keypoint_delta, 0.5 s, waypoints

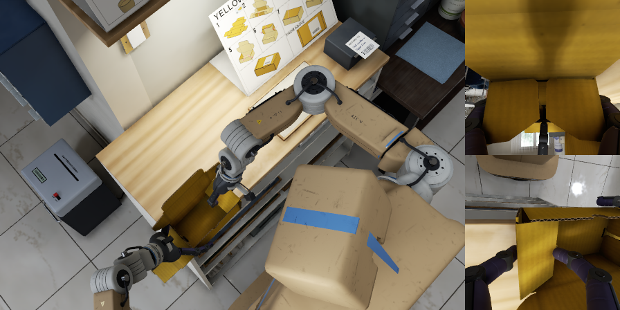R -114 1283 444, -24 97 -10, -68 -24 -70, 40, tips 0 -36 146, 0 21 146. L -197 1324 362, 55 61 56, -71 0 70, 107, tips 0 61 146, 0 -63 148. Base. Camera 1347, -6 91 41, 100 6 0

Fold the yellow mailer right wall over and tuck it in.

R495499494488497490509504512t500521495i500479491 L502500502498501503504501496t500501501i500497500 B500500500
